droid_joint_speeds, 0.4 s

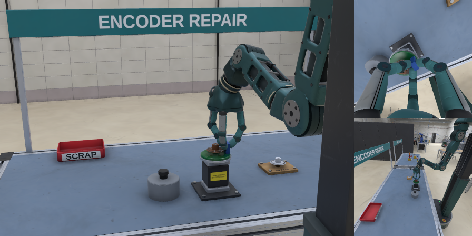R joints -14 7 107 16 -77 157, 454 121 138, 0 0 -100, -79 -62 0, 11, tips 0 -12 150, 13 8 152, -11 6 151. Torso joints 845. Base. Camera -552 331 476, 96 -8 -25, -8 -100 -1

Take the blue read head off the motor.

[0.00, 0.01, 0.09, 0.00, -0.09, 0.02, 0.83, 0.000, -0.015, 0.018, 0.011, 0.006, 0.023, -0.012, 0.009, 0.027, 0.000, 0.000, 0.000, 0.000]
